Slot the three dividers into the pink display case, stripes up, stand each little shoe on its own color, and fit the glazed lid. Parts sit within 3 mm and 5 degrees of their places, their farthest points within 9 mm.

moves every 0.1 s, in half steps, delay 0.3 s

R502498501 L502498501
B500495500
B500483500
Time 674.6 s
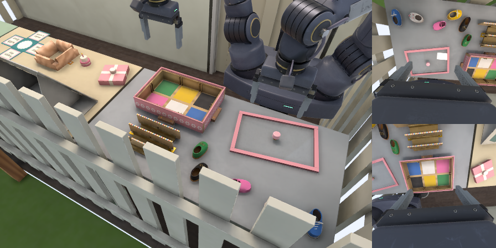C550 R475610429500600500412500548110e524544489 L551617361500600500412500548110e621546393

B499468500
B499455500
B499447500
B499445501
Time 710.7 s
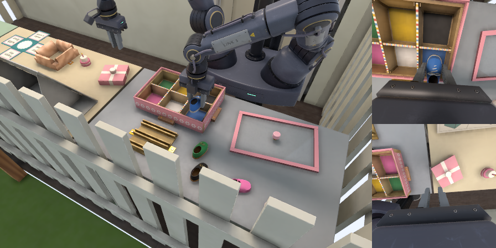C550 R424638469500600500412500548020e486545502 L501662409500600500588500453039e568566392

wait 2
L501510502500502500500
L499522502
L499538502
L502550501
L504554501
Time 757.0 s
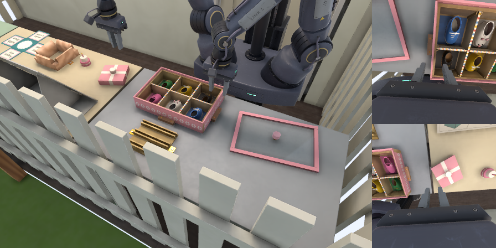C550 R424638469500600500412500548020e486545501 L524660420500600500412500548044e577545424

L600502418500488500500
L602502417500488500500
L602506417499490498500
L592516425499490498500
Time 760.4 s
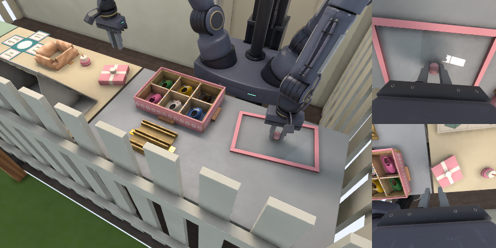C550 R424638469500600500412500548020e486545501 L570678380500600500405500532025e597549404

L501420502
L494420507
L482438512
L456458526500502500500
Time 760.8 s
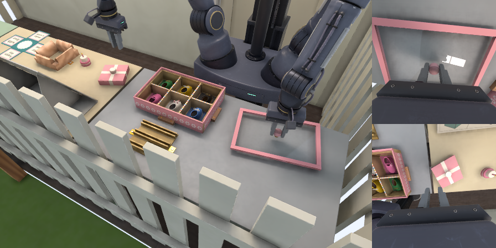C550 R424638469500600500412500548020e486545501 L570671380500600500405500532025e602546408

L429474542500506500500
L412486554500506500500
L405494556500506500500
L404498558500506500500
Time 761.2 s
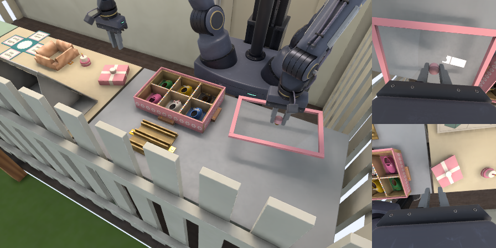C550 R424638469500600500412500548020e486545501 L566657383500600500405500532025e610543417

L402498559501506502500
L402498559501506502500
L400498559499506502500
L400498559499506502500
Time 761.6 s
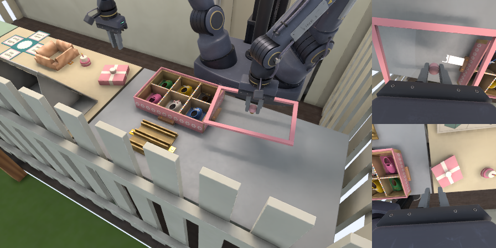C550 R424638469500600500412500548020e486545501 L546656395501600500407501536025e598543417

L405498556499506502500
L402500557502506501500
L402500557502506501500
L402500557499508502500
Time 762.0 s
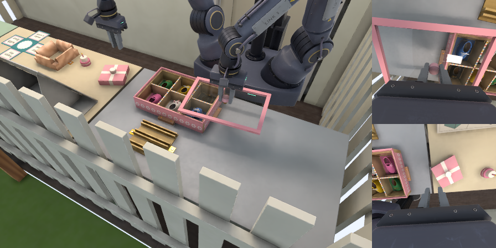C550 R424638469500600500412500548020e486545501 L524656408500600500408500540025e582545419

L404500558499508502500
L414506552
L422512546499504502500
L449518530499504502500
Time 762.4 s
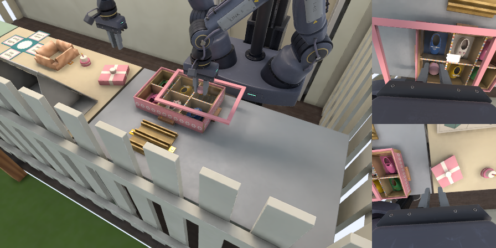C550 R423638469500600500412500548020e486545501 L502656420501600500411501545025e565551424

L476518514
L493510504
hold
hold
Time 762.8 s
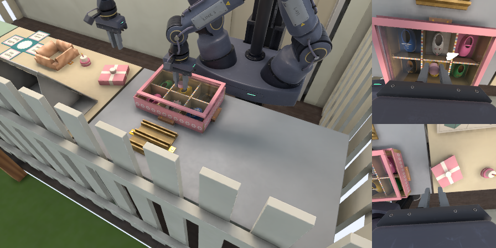C550 R423638469500600500412500548020e486545502 L486659430500600500412501548025e552558429

hold
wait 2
L504504501
L504512501
L504516501
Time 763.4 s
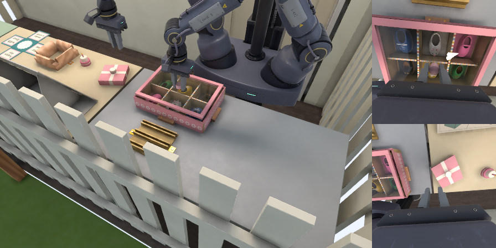C550 R424638469500600500412500548020e486545502 L485660430500600500412500548025e551559429

L504516501
L502514501
L502512501
L502510501
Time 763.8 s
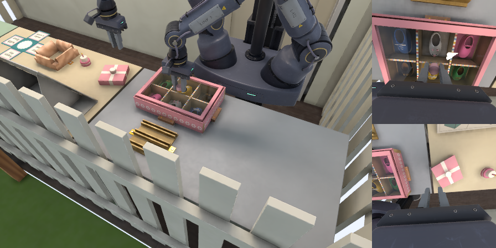C550 R424638469500600500412500548020e486545502 L485663430500600500412500548025e550560429

hold
hold
L502504501
L502502501500500500525
L502500501
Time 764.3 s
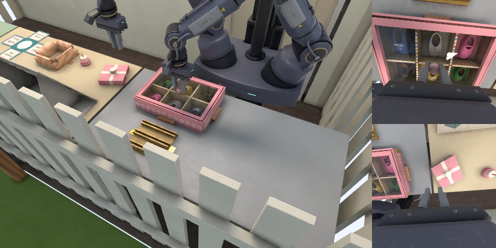C550 R424638469500600500412500548020e486545501 L485664431500600500412500548025e549560429

hold
L504500501
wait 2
L502496501
L502484501
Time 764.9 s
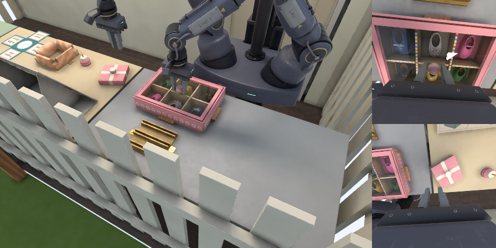C550 R423638469500600500412500548020e486545501 L485665430500600500412500548042e549560429

L502468501
L504440501
L506416500
L511400497
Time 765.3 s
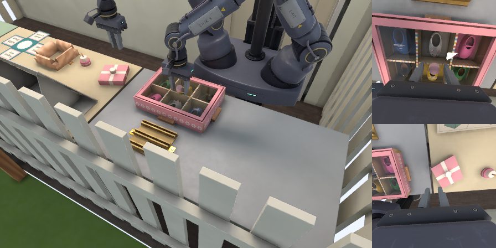C550 R424638469500600500412500548020e486545502 L485664430500600500412500548050e550560429

L517398492
L524404488
L529414485
L524436488
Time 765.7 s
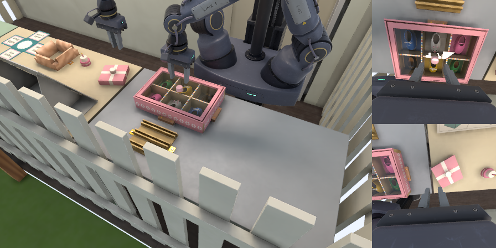C550 R424638469500600500412500548020e486545502 L486647430500600500412500548050e557554429

L517460492
L509482496
hold
hold
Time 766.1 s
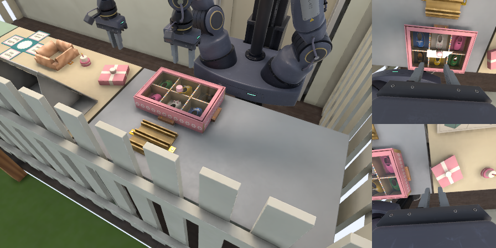C550 R424638469500600500412500548020e486545501 L490630427500600500412500548050e567549428

hold
hold
hold
hold
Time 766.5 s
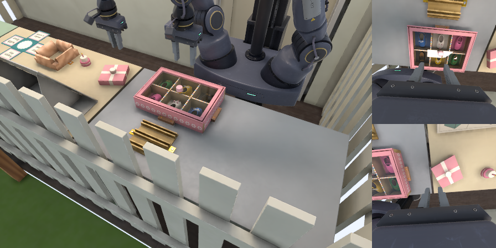C550 R424638469500600500412500548020e486545501 L492627426500600500412500548050e568548428

hold
hold
hold
hold
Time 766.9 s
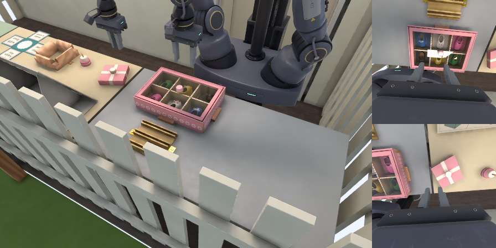C550 R424638469500600500412500548020e486545501 L492627426500600500412500548050e568548428

hold
hold
hold
hold
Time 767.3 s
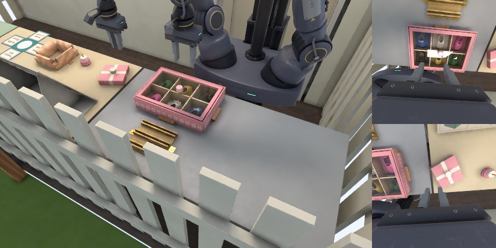C550 R424638469500600500412500548020e486545501 L492627426500600500412500548050e568548428

done
